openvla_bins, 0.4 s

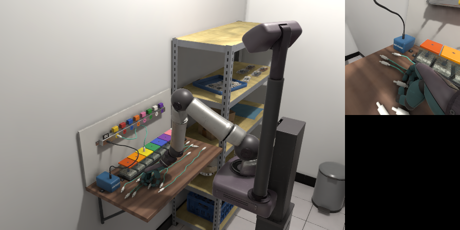R -119 372 1606, -13 99 -5, -97 -11 23, 8, tips 18 30 106, 18 64 108, 6 44 74, -10 40 66, -21 39 60. Base. Camera 1854, 0 -91 -41

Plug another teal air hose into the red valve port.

128 129 128 128 128 128 2 128 129 128 129 125 128 128 128 128 128 128 128 128 128 128 128 128 128
